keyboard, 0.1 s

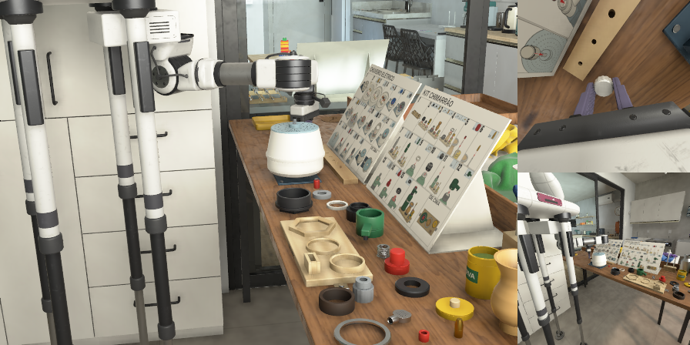R 134 490 1926, 1 100 0, -53 0 -85, 32. Base. Camera 527, -1 29 96, 100 3 0

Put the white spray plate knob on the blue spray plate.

> a3 r13 s16 q1 x10
